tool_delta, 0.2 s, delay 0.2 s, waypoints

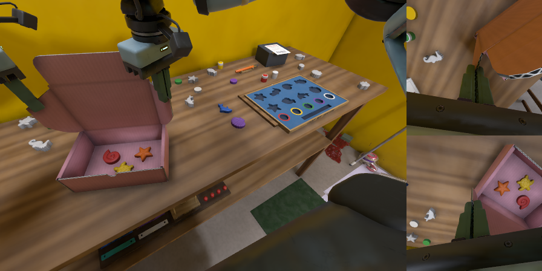R -87 216 317, -1 100 5, -59 3 -81, 2. L -357 216 284, -1 100 5, 75 4 -66, 2. Base. Head -24 48. Camera 405, 0 74 67, 100 0 0

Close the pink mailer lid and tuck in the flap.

R508544508511478576498 L497543508511521424499 B500500500
